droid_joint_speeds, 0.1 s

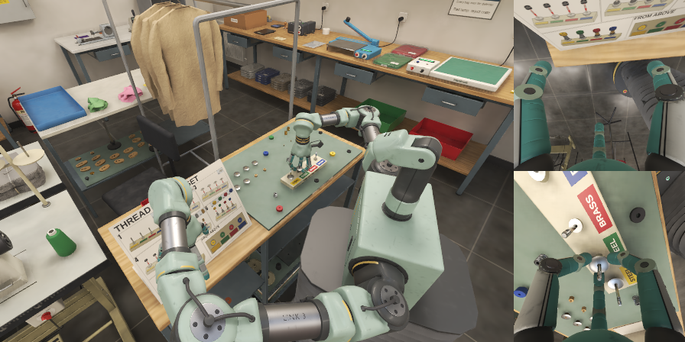R joints 99 83 -94 122 -124 114 87, 353 -423 861, 0 0 -100, -9 100 0, 27, tips 0 -21 146, 19 11 146, -19 10 146. L joints 114 37 -96 90 -113 122 -79, 516 213 1006, 0 0 -100, 0 -100 0, 142, tips 0 82 147, 71 -41 147, -71 -41 147. Torso joints 248. Base. Camera 181 517 1664, 29 -70 -66, -93 -36 -3

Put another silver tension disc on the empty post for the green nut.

[-0.04, 0.00, -0.01, 0.00, 0.00, -0.06, 0.03, 0.92, 0.000, 0.000, 0.000, 0.000, 0.000, 0.000, 0.000, 0.000, 0.000, 0.00, 0.00, 0.00, 0.00, 0.00, 0.00, 0.00, 0.00, 0.000, 0.000, 0.000, 0.000, 0.000, 0.000, 0.000, 0.000, 0.000, 0.000, 0.000, 0.000, 0.00]
